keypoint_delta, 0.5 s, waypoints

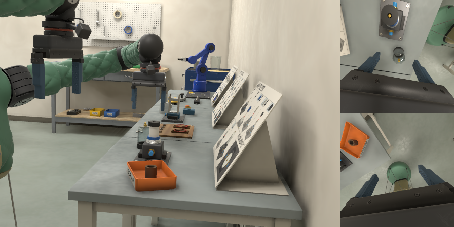R -247 105 825, 0 100 0, -41 0 -91, 110. L -68 205 1272, 0 100 0, -99 0 14, 90. Camera 1166, 1 17 98, 100 -5 0

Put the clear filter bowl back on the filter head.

R500500500 L492517530537500401461501600
